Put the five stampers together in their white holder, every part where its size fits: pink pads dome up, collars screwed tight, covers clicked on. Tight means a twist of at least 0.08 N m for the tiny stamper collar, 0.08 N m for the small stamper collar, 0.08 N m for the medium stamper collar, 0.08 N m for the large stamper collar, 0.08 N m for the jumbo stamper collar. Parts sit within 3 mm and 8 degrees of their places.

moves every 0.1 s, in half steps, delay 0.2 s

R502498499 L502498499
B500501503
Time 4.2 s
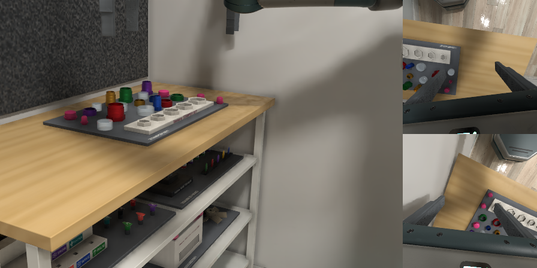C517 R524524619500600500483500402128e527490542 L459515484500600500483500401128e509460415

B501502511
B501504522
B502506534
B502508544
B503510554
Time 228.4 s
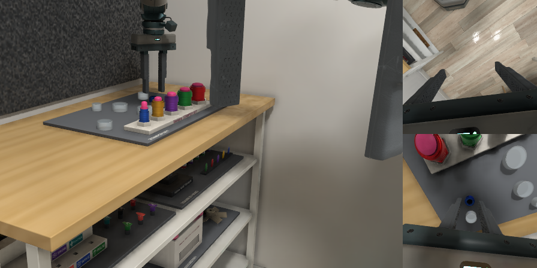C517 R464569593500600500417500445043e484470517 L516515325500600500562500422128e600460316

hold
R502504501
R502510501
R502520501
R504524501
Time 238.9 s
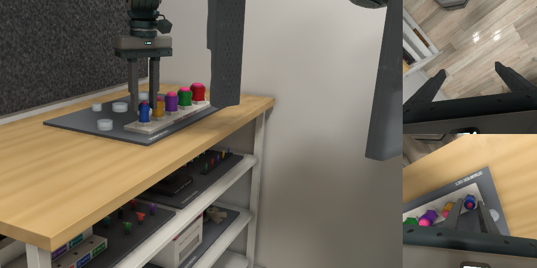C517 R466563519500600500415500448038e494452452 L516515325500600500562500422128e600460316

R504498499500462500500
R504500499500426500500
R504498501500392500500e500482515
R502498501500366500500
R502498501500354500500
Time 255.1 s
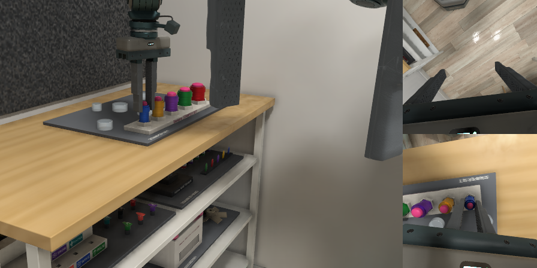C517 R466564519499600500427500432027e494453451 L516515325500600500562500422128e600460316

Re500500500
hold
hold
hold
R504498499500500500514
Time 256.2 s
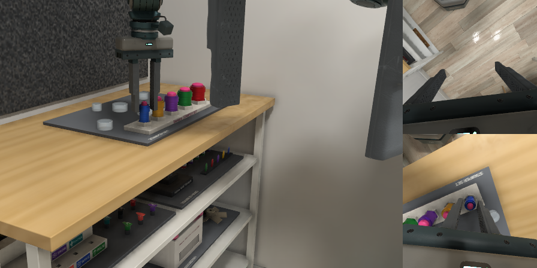C517 R467564519500600500415500447038e494453451 L516515325500600500562500422128e600460316

R502498501500426500500
R502498501500390500500e501482511
R502496501500364500500
R502496501500350500500
R502496501500344500500e501472519
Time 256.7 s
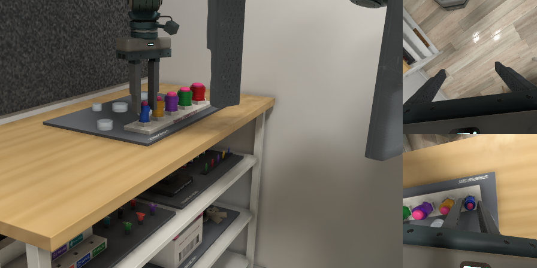C517 R467564519500600500435500424038e494452452 L516515325500600500562500422128e600460316

R504498501502342501500
R502498501500342500500e502466525
R502498499500342500500
R502496501500342500500
R502498499500342500500e503462534
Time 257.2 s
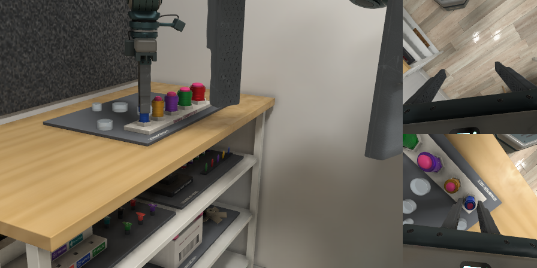C517 R467564519500600500531500405038e494446457 L516515325500600500562500422128e600460316

R502496501499342502500
R502498499499340502500
R504496501499342502500e505456549
R502498499502342501500
R502496501502342501500e508456562
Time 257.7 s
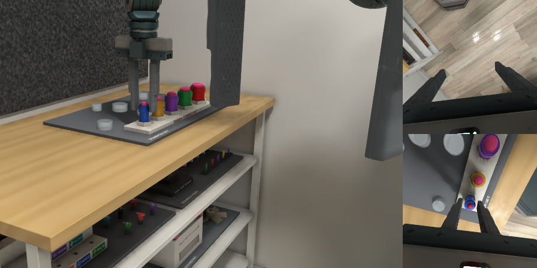C517 R466564519500600500598500479038e495438465 L516515325500600500562500422128e600460316

R502496501502340501500
R502496501500340500500
R502496499500342500500
R502498499499360502500
R501498498499386502484
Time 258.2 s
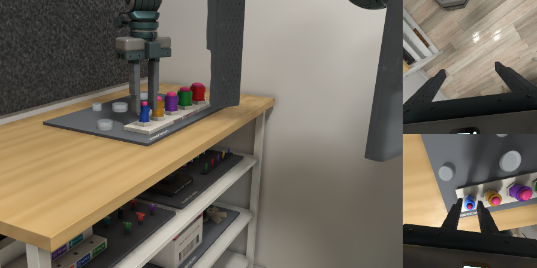C517 R467564519500600500566499575038e497428477 L516515325500600500562500422128e600460316

R502498499498424501500
R502496499500458500500
hold
R502496499500496500500
R502496499500538500500
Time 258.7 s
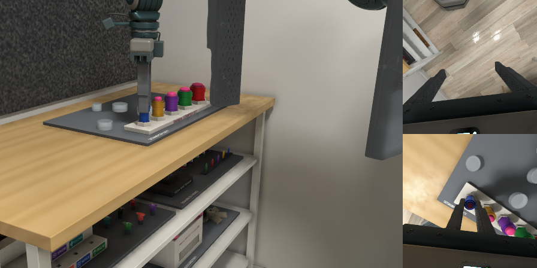C517 R467564519500600500502500600027e498423489 L516515325500600500562500422128e600460316

R502498499498586499500
R502498501500628500500
R502498499500648500500
R502498499500656500500
R502498501502660501500e488554414
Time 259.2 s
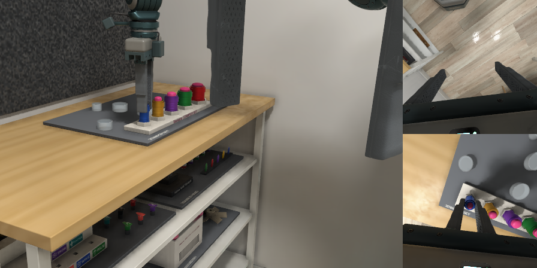C517 R467564519500600500530500595027e498425484 L516515325500600500562500422128e600460316

R502498501500662500500
R502498501500662500500
R502498501500662500500
R502498501502660501500e494556436
R502498501502660499500
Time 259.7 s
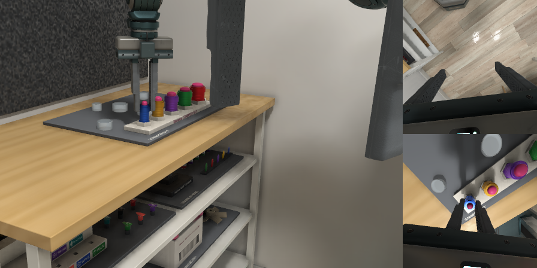C517 R467564519500600499598500520027e495434469 L516515325500600500562500422128e600460316

R502498501502662499500
R504498501500662500500e497546456
R504498501500662500500
R504498501500662500500
R504498501500660500500e498540470
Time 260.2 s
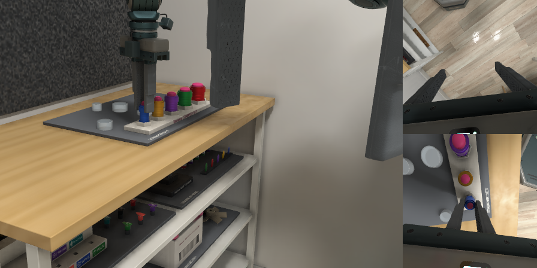C517 R466564519500600500564500423027e494444458 L516515325500600500562500422128e600460316

R504498501501642498500
R504498501501618498500
R504498501501580498500
R504498501500546500500
hold
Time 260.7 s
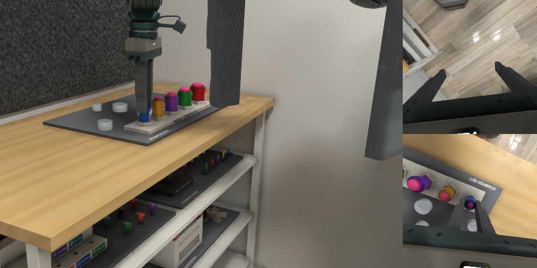C517 R466564519500600500471500404027e494450453 L516515325500600500562500422128e600460316

hold
hold
hold
R502498501500502500515
R502498501500502500514
